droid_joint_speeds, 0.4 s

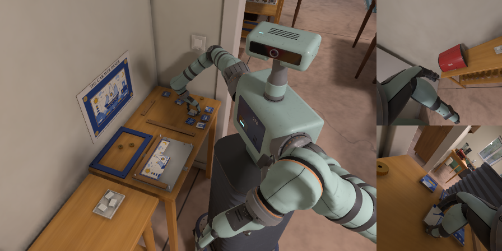R joints -21 80 -22 79 136 -94 -131, 95 -561 12, 0 0 -100, -69 73 0, 45, tips 13 11 104, 18 68 105, 3 69 105. L joints -12 114 53 95 140 -105 55, 377 413 576, 0 0 -100, -100 0 0, 81, tips 13 10 103, 18 -89 104, 3 -90 105. Torso joints 333. Base. Camera 511 601 1092, -23 -68 -70, -95 31 0

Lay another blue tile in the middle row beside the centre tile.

[-0.30, 0.35, 0.21, 0.35, 0.23, 0.10, 0.07, 0.63, 0.000, 0.000, 0.000, 0.000, 0.000, 0.000, 0.000, -0.003, 0.000, 0.00, 0.00, 0.00, 0.00, 0.00, 0.00, 0.00, 0.00, 0.000, 0.000, 0.000, 0.000, 0.000, 0.000, 0.000, 0.000, 0.000, 0.000, 0.000, 0.000, 0.000]
